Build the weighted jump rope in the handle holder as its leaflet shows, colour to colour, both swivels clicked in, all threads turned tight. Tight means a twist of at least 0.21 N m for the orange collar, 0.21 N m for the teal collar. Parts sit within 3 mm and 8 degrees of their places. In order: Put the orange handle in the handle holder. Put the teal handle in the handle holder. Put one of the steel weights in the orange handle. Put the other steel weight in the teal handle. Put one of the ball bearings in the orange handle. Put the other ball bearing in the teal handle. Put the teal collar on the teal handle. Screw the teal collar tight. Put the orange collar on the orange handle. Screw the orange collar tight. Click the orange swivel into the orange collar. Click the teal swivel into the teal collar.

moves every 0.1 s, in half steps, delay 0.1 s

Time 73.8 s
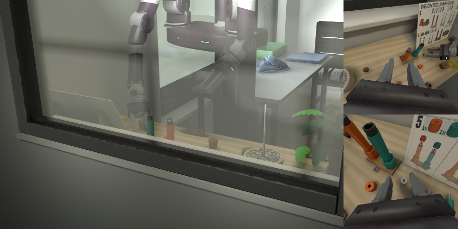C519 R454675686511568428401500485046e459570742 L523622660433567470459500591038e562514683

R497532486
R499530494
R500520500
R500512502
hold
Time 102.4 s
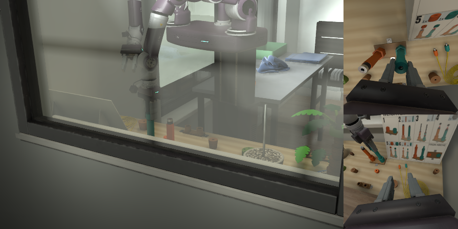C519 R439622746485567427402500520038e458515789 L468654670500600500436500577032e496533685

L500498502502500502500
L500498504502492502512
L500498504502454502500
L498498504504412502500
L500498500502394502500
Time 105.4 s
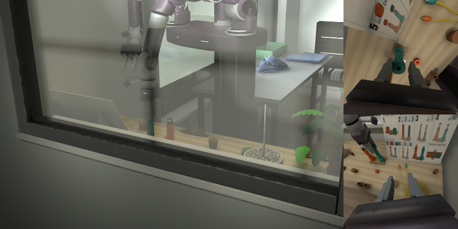C519 R439622746485567427402500520038e457515789 L468654671499600501506499600044e496533685

L502500500500440500500
L502500500500488500478
L504498500500544500500
L504498502500586502500
L504498502500604502500
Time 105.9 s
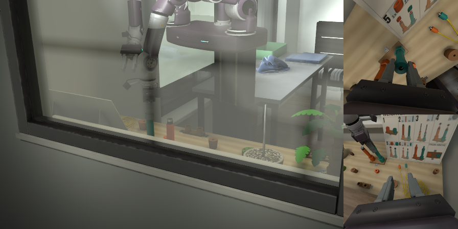C519 R439622746485567427402500520038e457515789 L468654670499600501513499599032e496533685

L504498502498608500500
L502498504498610500500
L502498504500608502500
L502498504500608502500
L502498504500610502500
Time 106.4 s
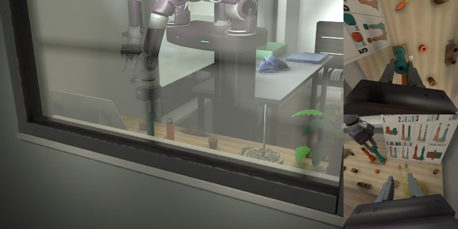C519 R439622746485567427402500520038e458515789 L468654670499600501592500540032e496533685

L502498504500610502500
L502498504500608502500
L502498504500608504500
L502498504500608504500
L500498504500608504500
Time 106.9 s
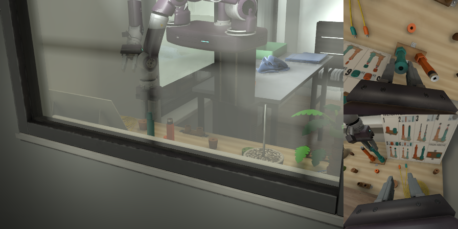C519 R439622746485567427402500520038e458515789 L468654670500600500581500442032e496534685

L500498504500608504500
L500498504500610504500
L502498504502608502500
L502498504502608502500
L502498504502608502500
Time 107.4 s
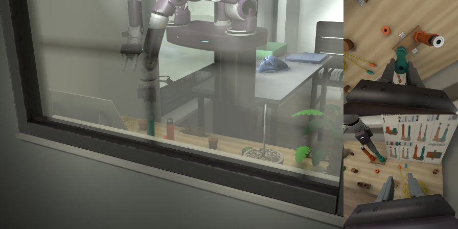C519 R439622746485567427402500520038e458515789 L468654670499600499491499400032e496534686

L502498504502608502500
L502498504502608500500
L502498504500610500500
L502498502500610502500
L502498502500608502500
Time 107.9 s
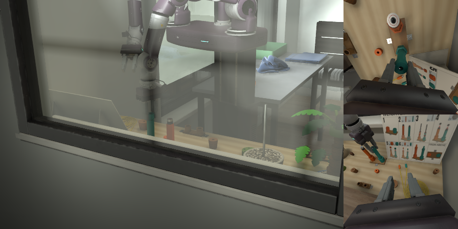C519 R439622746485567427402500520038e457515789 L468654671499600500409499457032e497534686

L500498502500606502500
L500498500500608502500
L500498500500608502500
L498498502500608504500
L498498502500600504500
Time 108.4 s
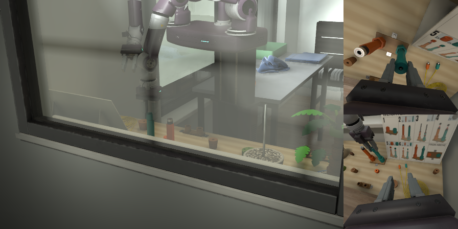C519 R439622746485567427402500520038e457515789 L468654671501600500417500556032e497534686

L498498502500562504500
hold
hold
Le493490489
Le493490489
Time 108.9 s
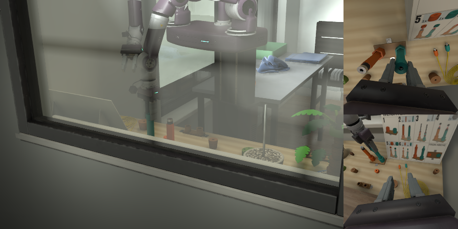C519 R439622746485567427402500520038e457515789 L468654670501600500435501576032e496534686

hold
L502498500500500500500
hold
hold
hold
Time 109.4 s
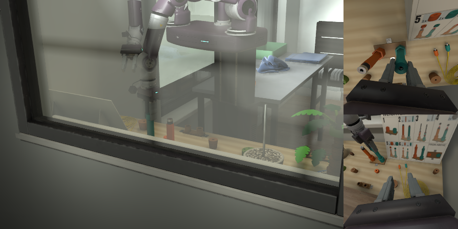C519 R439622746485567427402500520038e457515789 L468654670501600500436501577032e496534686

L500498502503452506512
L498498502503404506500
L500498502504390502500
L502498502504390500500
L502498500502390500500
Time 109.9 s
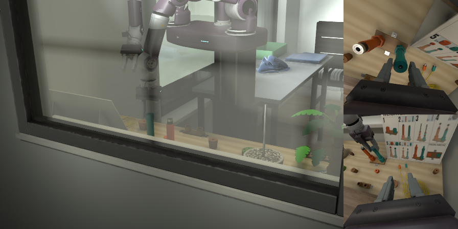C519 R439622746485567427402500520038e457515789 L468654671498600501400498508044e497534685

L502498500502390498500
L504498500502390498500
L504498500502388498500
L502498500502388500500
L502498500502390500500
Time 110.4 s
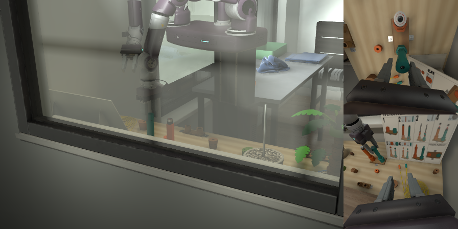C519 R439622746485567427402500520038e457515789 L468654671498600501445499416044e497534685

L502498500502390498500
L502498500504390498500
L502498500504390500500
L504498500502398500500
L504498500500436500500
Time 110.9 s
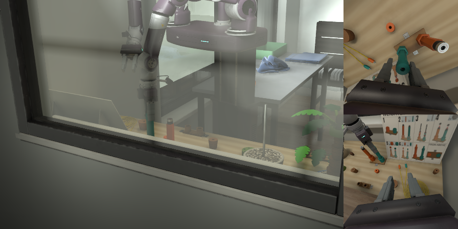C519 R439622746485567427402500520038e457515789 L468654671498600501545502410044e497534685

L502498500500486500478
L502498500500542500500
L502500500498584500500
L500500500498600502500
L500500502500604502500
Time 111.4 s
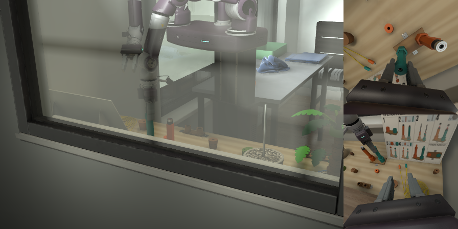C519 R439622746485567427402500520038e457515789 L468654670498600501504501400032e497534685

L500500502498606502500
L500500504498604502500
L500498504498604502500
L502498504498604502500
L501498506498604502500
